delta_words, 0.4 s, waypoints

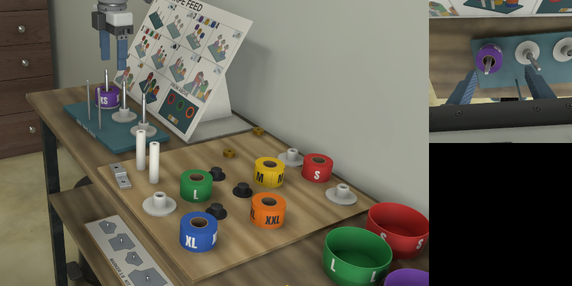R -214 362 1121, 0 100 0, 61 0 -79, 72. Camera 1319, 3 45 89, 100 -7 0

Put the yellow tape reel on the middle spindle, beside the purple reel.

R right 110 up 17 near 91 tipaway 0 open 3
